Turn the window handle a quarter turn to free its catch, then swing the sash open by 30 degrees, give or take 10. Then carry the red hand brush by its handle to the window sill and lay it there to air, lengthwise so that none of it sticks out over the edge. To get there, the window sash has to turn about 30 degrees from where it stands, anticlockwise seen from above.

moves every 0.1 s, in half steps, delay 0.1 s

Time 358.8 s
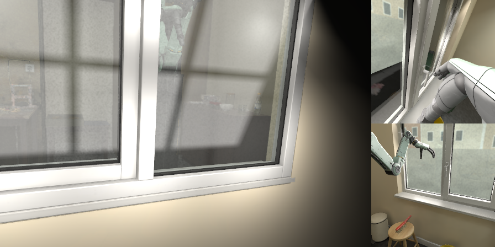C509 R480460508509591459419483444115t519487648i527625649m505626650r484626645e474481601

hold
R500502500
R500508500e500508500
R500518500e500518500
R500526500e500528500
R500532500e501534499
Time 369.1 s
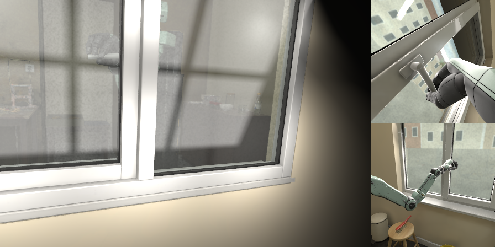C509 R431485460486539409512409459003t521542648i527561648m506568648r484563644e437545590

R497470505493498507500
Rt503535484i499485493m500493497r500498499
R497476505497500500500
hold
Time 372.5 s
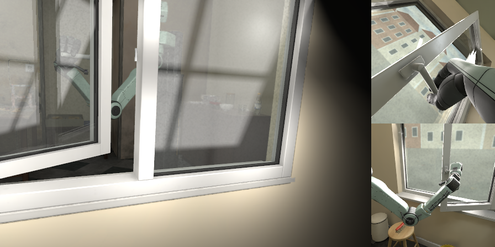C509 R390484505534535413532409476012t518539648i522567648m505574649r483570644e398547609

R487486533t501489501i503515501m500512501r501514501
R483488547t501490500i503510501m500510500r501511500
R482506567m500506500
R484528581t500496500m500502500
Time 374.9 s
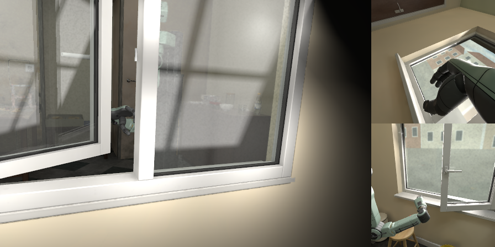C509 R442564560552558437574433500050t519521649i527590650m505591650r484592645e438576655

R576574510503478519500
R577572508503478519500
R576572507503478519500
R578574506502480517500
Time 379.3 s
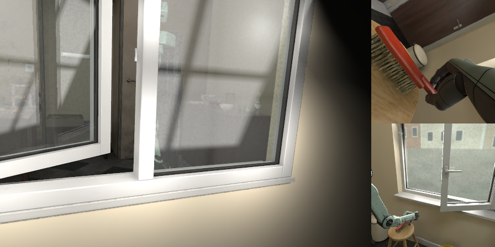C509 R519644555545583468586469540017t521538648i529572650m505575648r484571644e450572635

R497436511
R495442510
R495462510r501496499
R498482504
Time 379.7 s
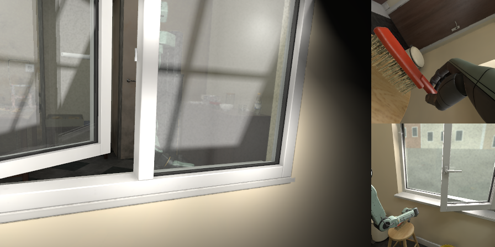C509 R518632557545583467586469540017t521538648i529572650m506575648r484571645e449574641

hold
hold
hold
R499486501501504501500
R498470504501508501500
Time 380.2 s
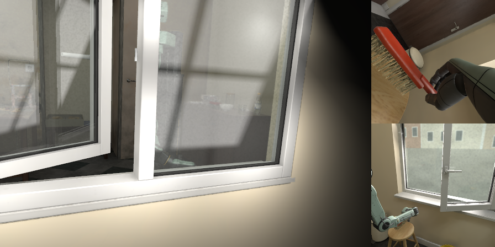C509 R518631558545583468586469540017t521538648i529572650m506575649r484571645e449574642

R497448505503518500500
R497430505503526500500
R497422503501532501500
R497420497501534501500
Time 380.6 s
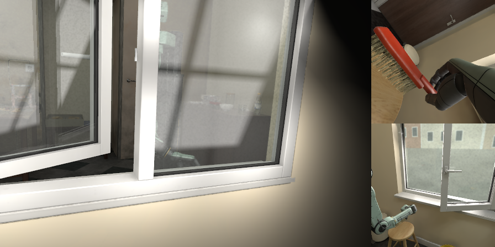C509 R517621558540584463591469528017t521538648i529572650m506575648r484571645e447576650

R496422493503536500500
R493426490503536500500
R492432485501536499500
R492436483501536499500
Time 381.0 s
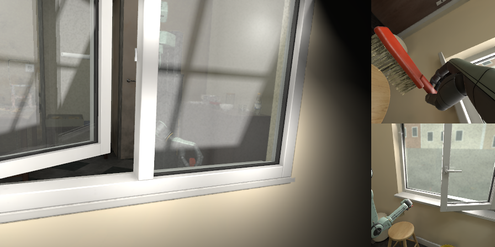C509 R515604557528585455595470502017t521538648i529572650m506575648r484571645e445576659

R493440480503536500500
R491442475503536500500
R490444471503536500500
R489446470503536500500
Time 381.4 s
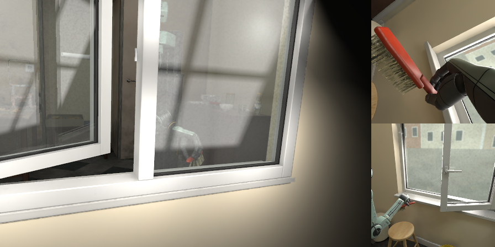C509 R513590552514585450592470476017t521538648i529572650m506575649r484571645e445576660

R488448465501536499500
R486452461500536500500
R487454455501536501500
R487458453503536500500
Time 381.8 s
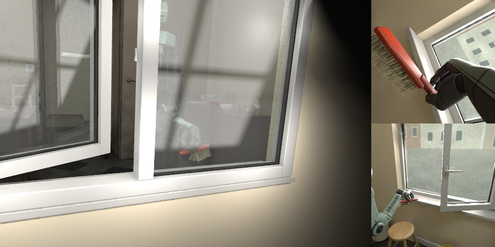C509 R509579544500586448582470451017t521538648i529572650m506575649r484571645e448576654

R484460450503536500500
R482462444503536500500t501535485m500494498r500495498
R481466437503536500500
R478472431501536501500
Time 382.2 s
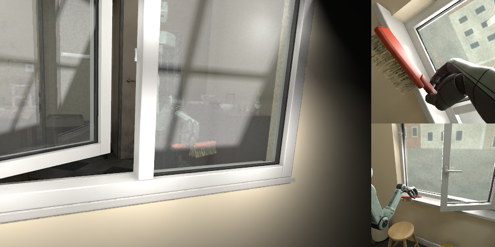C509 R505570532485586452565472430017t521538648i529572650m506575648r484571645e455574642

R476478422501536501500
R475484412500534500500
R474496405500522500500
R473510404500510500500
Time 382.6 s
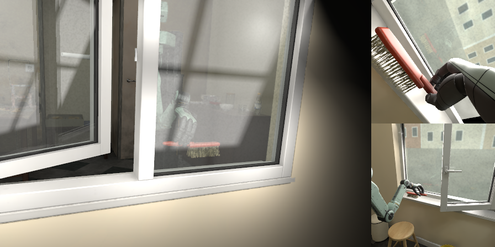C509 R499566516472587459544473414017t521538648i529572650m506575648r484570645e463568628

R479524420500504500500
R490534441
R497536470
R499532493
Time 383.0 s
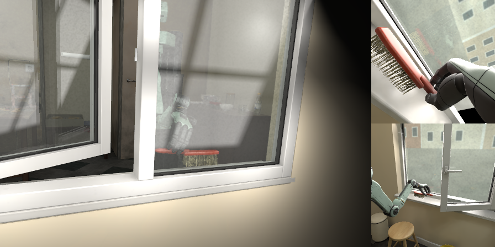C509 R494570498469587461539474412017t521538648i529572650m506575648r484570645e464563617

R501526501
R501520501
R500512500
R499504501500500497500
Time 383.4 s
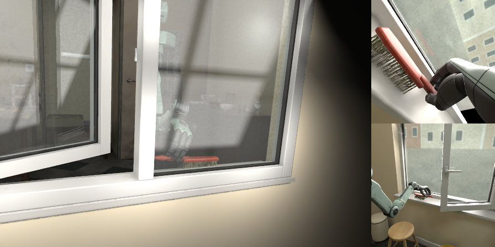C509 R494576497470587460539473412017t521538648i529572650m506575648r484570645e464564618

hold
hold
R500500500t500532487i498480492m500495499
Rt499525491i498484494m500497500r501496499
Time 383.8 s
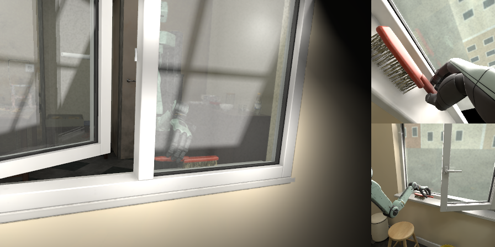C509 R494576497471587460539473412016t521538648i529572650m506575648r484570645e463564619

Rt498517494i498488496m500499500r501497499
Rt498512496i498491497m500501500r501498499
Rt498510497i499493498m500501500
Rt498508498i500494499m500501501r500499500
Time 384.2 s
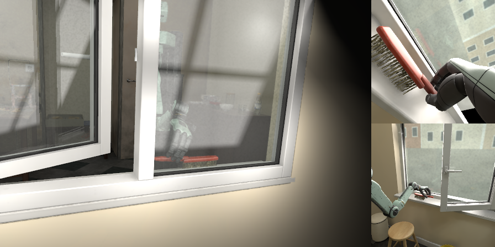C509 R494576497471587460539473412018t520537648i526573650m506576649r484571645e463564619

Rt499505499i500496499r499500500
Rt500502500i500498500m500499500r500499500
R501498501t501500500i500500499m500499499r500500499
Rm500500499r501501500
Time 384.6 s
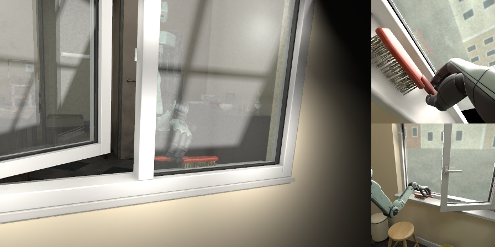C509 R494576497471587460539473412020t519536649i527574651m506577650r484571645e463564619

R500500500t500500499i500501499m500501499
Rt500499500m500502500r500502500
R500498500t500497500i500503500m500504500r500504500
R504490504t500493500i500509500m500507500r500507500
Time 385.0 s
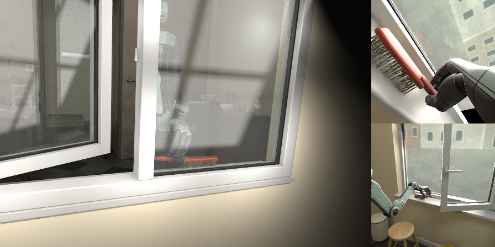C509 R494576497471587460539473412023t519535648i527575650m506578649r485572645e463564619

R507480510t500491500i500512500m500510500r500513501
R510464518t500489500i500512500m500512501r500513501
R514450525t500490500i500510500m500510501r499513500
R511438536r499509500
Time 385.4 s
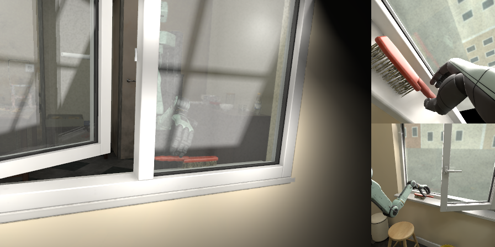C509 R496570500471587460539473412046t519525649i527588650m506590650r484586646e464564619

R505434547m500501500
R498438555
R493444555
R492460542501500501500
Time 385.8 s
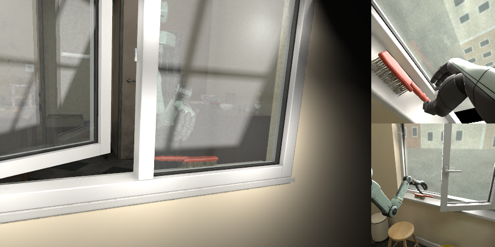C509 R497556511471587460539472412054t519520648i527593650m506593650r484593645e466564620

R493476525
R495490512
hold
hold
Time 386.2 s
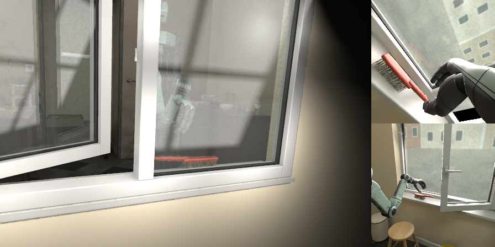C509 R496552516471587460539473412054t519520648i527593650m506593650r484593645e466565621

hold
hold
hold
hold
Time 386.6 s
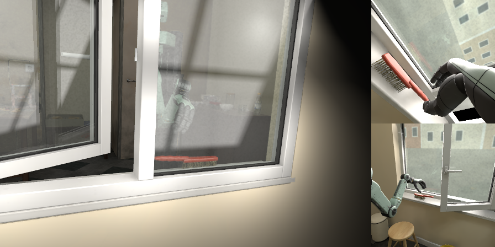C509 R496552516471587460539473412054t519520648i527593650m506593650r484593645e466565621

hold
hold
hold
hold
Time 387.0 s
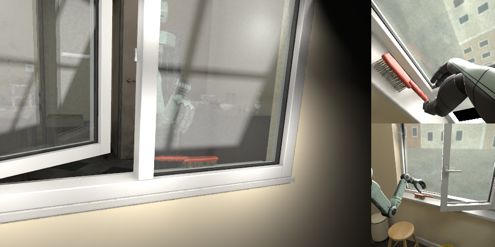C509 R496552516471587460539473412054t519520648i527593650m506593650r484593645e466565621

done
